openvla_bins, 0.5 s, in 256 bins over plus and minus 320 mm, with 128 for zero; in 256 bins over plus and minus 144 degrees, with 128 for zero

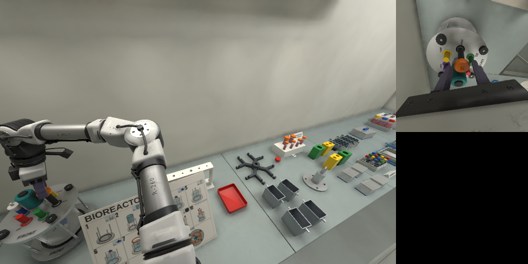R -548 203 465, -17 91 38, 73 38 -57, 46. Base. Camera 700, 0 -83 -56

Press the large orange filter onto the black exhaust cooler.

132 107 103 128 128 128 200 128 128 128
